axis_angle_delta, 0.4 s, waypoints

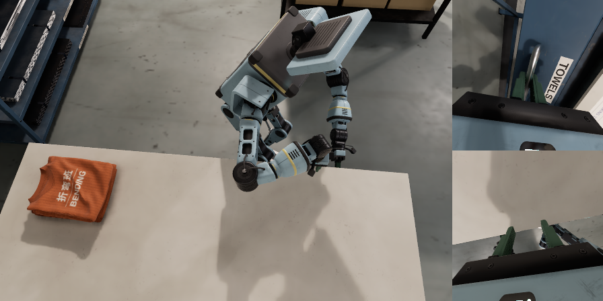R 389 -303 972, -1 -1 -100, -88 -48 1, 54. L 507 -113 684, 46 -83 -33, 16 -29 94, 12. Base. Camera 480 -1023 2418, -27 36 -89, 83 56 -3

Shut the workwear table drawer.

right position: 0.0 0.0 0.0
left position: 0.4 -0.7 0.0; rotation: -0.90 0.31 0.30 0.2; gripper: 0.6
base: 0.0 0.0 0.0
